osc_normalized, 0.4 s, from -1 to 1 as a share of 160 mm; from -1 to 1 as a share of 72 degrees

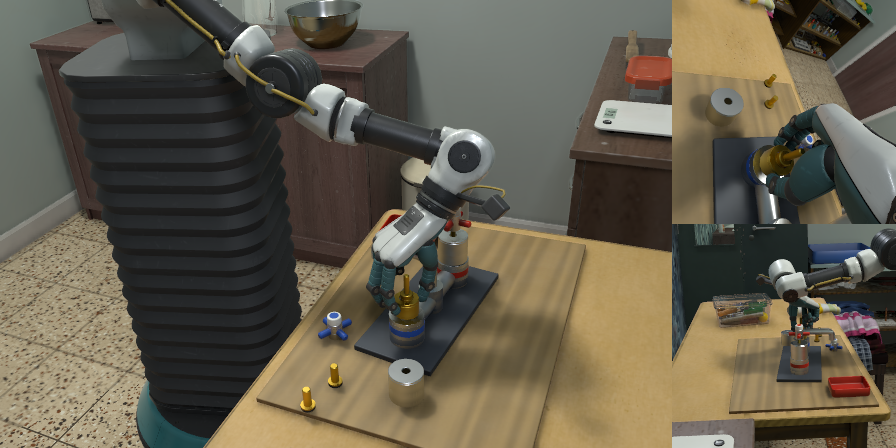R 455 -456 91, 0 0 -100, -85 -53 0, 33, tips 15 21 124, 24 69 126, 6 69 126, -10 40 66, -22 39 59. Base. Camera 512 -1253 682, -16 85 -50, 99 15 -7

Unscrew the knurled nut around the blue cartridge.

[-0.002, 0.002, -0.003, 0.001, 0.001, 0.049, 0.68, 0.008, 0.091, -0.025, -0.006, -0.046, -0.011, 0.000, -0.037, -0.018, 0.000, 0.001, -0.024, 0.004, 0.000, -0.018, 0.000, 0.000, 0.000]
